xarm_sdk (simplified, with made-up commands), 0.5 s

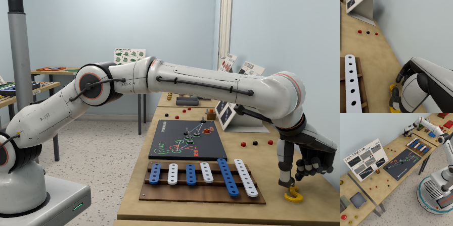R 814 213 10, 3 4 -100, 47 88 5, 8, tips 24 46 154, 25 88 156, 9 61 105, -14 57 94, -31 56 84. Base. Camera 817 -594 372, -40 89 -24, 91 41 1
arm.set_servo_cartesian([813.6, 212.8, 10.4, 177.2, 0.3, 152.2])
arm.set_gripper_position(49)
arm.move_thumb(24.0, 45.5, 154.2)
arm.move_index(25.2, 88.0, 156.4)
arm.move_middle(8.8, 61.3, 105.3)
arm.move_ring(-13.8, 56.8, 93.9)
arm.move_little(-30.6, 55.6, 84.1)
base.move(0.0, 0.0, 0.0)

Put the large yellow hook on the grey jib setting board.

arm.set_servo_cartesian([813.4, 213.7, -0.8, 177.1, 0.4, 152.2])
arm.set_gripper_position(27)
arm.move_thumb(24.0, 48.7, 154.0)
arm.move_index(25.2, 84.0, 156.4)
arm.move_middle(8.9, 61.6, 105.2)
arm.move_ring(-14.6, 56.7, 94.2)
arm.move_little(-29.8, 55.6, 83.7)
base.move(0.2, 0.1, 0.0)
